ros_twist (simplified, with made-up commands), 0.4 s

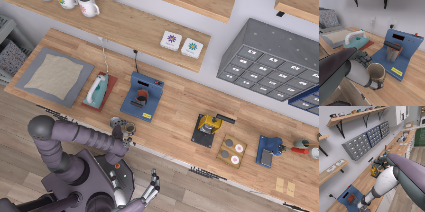R 351 -116 656, 53 63 -57, 77 -63 1, 114, tips 15 -24 137, 21 109 141, 4 109 141, -13 110 136, -28 111 118. L 471 118 149, 60 -4 -80, -6 -100 0, 60, tips 20 -8 144, 22 -84 142, 3 -83 143, -13 -97 136, -27 -100 121. Camera 380 -126 1302, 28 20 -94, 76 -64 9

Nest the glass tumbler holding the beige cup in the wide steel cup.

right_twist: {linear: {x: 0.000, y: 0.000, z: 0.000}, angular: {x: 0.00, y: 0.00, z: 0.00}}
right_gripper: {position: 0.114}
right_thumb: {thumb_x: 0.000, thumb_y: 0.000, thumb_z: 0.000}
right_index: {index_x: 0.000, index_y: 0.000, index_z: 0.000}
right_middle: {middle_x: 0.000, middle_y: 0.000, middle_z: 0.000}
right_ring: {ring_x: 0.000, ring_y: 0.000, ring_z: 0.000}
right_little: {little_x: 0.000, little_y: 0.000, little_z: 0.000}
left_twist: {linear: {x: -0.061, y: 0.160, z: -0.004}, angular: {x: -0.01, y: 0.00, z: 0.71}}
left_gripper: {position: 0.046}
left_thumb: {thumb_x: 0.000, thumb_y: 0.000, thumb_z: 0.000}
left_index: {index_x: 0.000, index_y: 0.000, index_z: 0.000}
left_middle: {middle_x: 0.000, middle_y: 0.000, middle_z: 0.000}
left_ring: {ring_x: 0.000, ring_y: 0.000, ring_z: 0.000}
left_little: {little_x: 0.000, little_y: 0.000, little_z: 0.000}
